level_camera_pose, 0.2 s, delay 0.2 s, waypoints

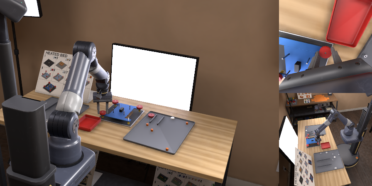R -190 927 1741, 0 100 0, -99 0 -15, 38. Base. Camera 976, 1 42 91, 100 -3 0
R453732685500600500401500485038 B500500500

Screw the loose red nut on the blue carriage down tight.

R453731685500600500400500503028
